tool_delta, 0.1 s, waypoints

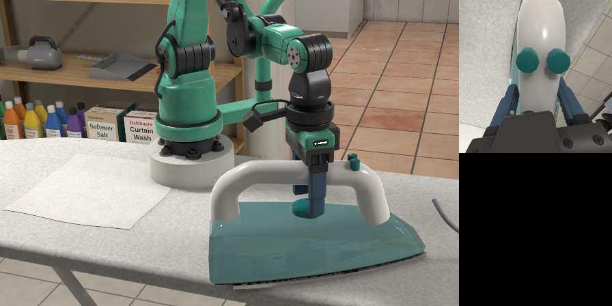R 84 383 725, 0 100 0, 23 0 -97, 47. Camera 1360, -1 41 91, 100 4 0

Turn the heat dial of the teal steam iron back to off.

R500500457500500518529
